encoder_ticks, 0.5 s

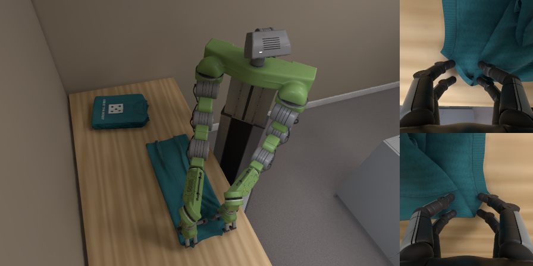R joints -17 40 26 24 36 -110 8, 639 -26 825, 0 0 -100, 71 71 0, 42, tips 19 -29 147, 18 29 147, -18 29 147, -18 -29 147. L joints -12 -14 67 51 47 -130 103, 493 114 821, 0 0 -100, -71 -70 0, 41, tips 18 28 146, 18 -29 147, -18 -28 147, -18 29 146. Torso joints 688. Base. Camera 1102 121 2100, -64 -21 -74, -39 92 8
1854,2504,2349,2322,2454,797,2135,42,19,-29,147,18,29,147,-18,29,147,-18,-29,147,1916,1886,2806,2629,2582,568,3223,41,18,28,146,18,-29,147,-18,-28,147,-18,29,146,688,0,0,2048

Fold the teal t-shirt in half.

1859,2526,2312,2314,2439,829,2114,41,19,-29,147,18,29,147,-18,29,147,-18,-28,147,1915,1891,2795,2628,2574,580,3216,41,18,28,146,18,-29,147,-18,-28,146,-18,29,146,688,0,0,2048
